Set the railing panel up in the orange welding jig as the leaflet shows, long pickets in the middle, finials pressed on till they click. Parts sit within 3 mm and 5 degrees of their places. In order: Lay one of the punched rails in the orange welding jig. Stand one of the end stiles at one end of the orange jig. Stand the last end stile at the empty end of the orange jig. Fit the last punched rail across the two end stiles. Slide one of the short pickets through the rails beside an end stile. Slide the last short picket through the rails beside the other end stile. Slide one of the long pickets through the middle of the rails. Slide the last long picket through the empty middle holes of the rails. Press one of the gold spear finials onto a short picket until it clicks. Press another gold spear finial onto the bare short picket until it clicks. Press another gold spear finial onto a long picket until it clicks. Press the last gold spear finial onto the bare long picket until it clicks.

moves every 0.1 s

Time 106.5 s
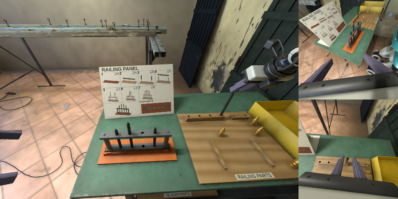C539 R604577364502582558600500496032e631532257 L414575288556571543561500421128e373544186

R499506502
R500513505
R500518507
R500519508
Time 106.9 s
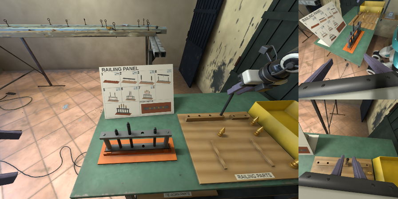C539 R604583366502582557600500496032e631533258 L414575288556571543561500421128e373544186

R500518506
R500515505
R500509503
hold
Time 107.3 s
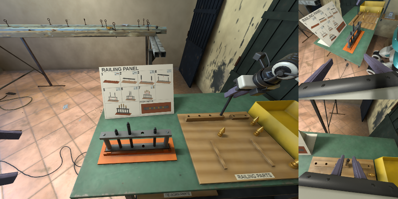C539 R604588368502582557600500496032e630535259 L414575288556571543561500421128e373544186

hold
R500499500500500500468
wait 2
R500500500
hold
